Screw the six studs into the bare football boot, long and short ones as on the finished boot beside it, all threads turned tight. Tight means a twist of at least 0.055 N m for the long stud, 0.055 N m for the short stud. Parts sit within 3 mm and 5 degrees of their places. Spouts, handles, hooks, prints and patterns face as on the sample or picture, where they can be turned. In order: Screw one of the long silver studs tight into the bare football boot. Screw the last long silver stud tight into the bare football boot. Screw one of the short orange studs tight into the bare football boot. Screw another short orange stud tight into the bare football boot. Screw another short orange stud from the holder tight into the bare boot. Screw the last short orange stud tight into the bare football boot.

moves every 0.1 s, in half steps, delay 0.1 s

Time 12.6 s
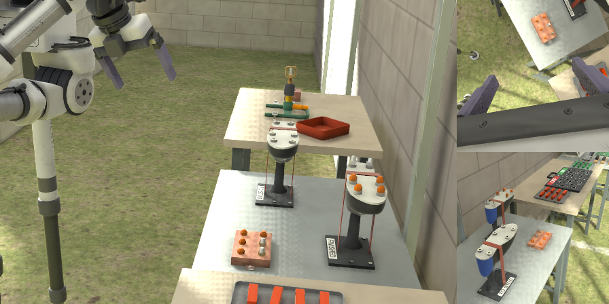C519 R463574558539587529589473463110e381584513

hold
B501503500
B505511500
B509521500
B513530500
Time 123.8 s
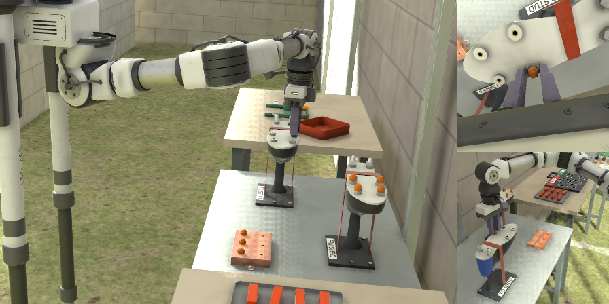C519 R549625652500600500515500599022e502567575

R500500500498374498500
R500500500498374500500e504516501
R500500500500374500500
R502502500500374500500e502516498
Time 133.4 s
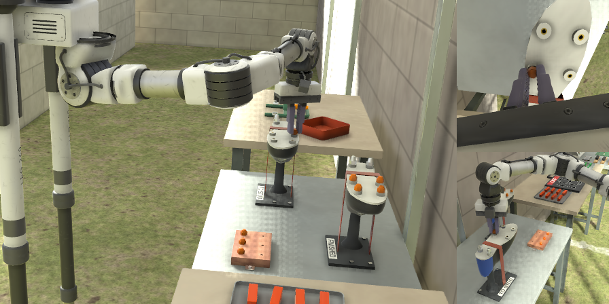C519 R549625652501600500402501482013e503575575

R500500498501628504500
R500500498501628504500
R500500498504628503500e496488497
R500500498504628503500
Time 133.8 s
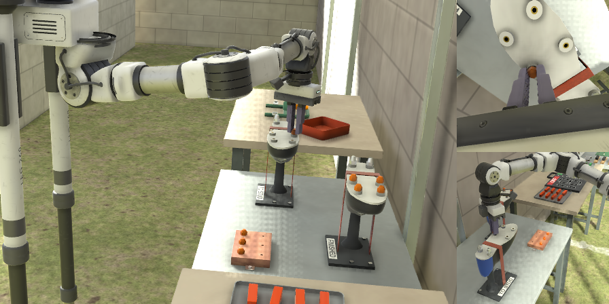C519 R549625652501600499423502564013e503572575

R500500498504628503500e494482497
R500500500504628503500
R500500500504626503500e494478499
R500498500504612501500
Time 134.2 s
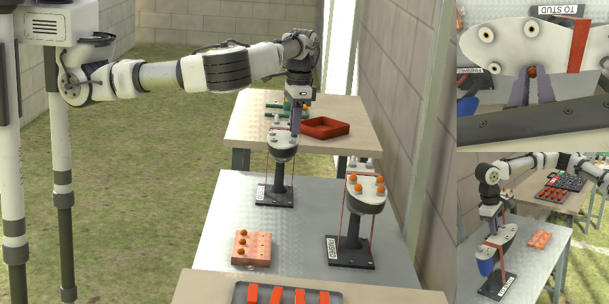C519 R549625652500600499510501599013e502567576

R500498500504592501500
R500498500502568500500e494488497
R500498500502550500500
R500498500502534500500
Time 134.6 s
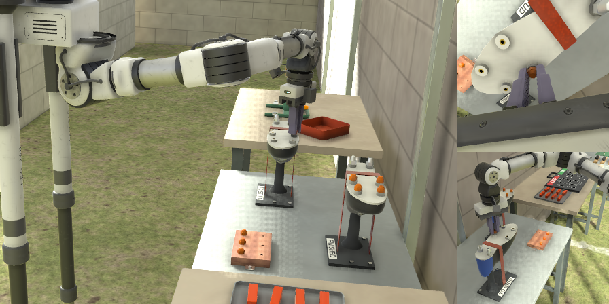C519 R549625652500600499563501578013e502565576

R500498498502526500500
R500500500500492500500
hold
hold
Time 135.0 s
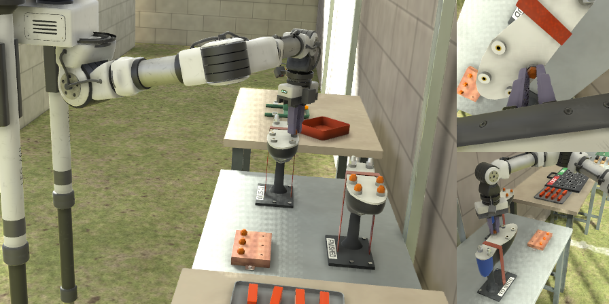C519 R549625652500600500568500573013e502565576

hold
hold
R500500500500502500500
R500500500500504500500
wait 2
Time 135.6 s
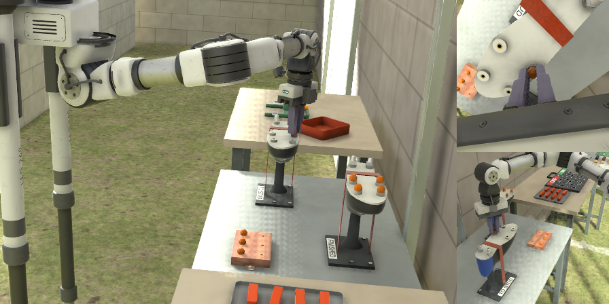C519 R549625652500600500566501575012e502565576

R500500500500504500500
R500500500500506500500
hold
hold
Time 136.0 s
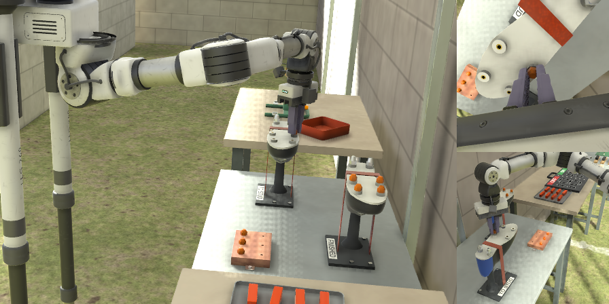C519 R549625652500600500568501573012e502565576

R500500500500502500500
R500500500500504500500
hold
hold
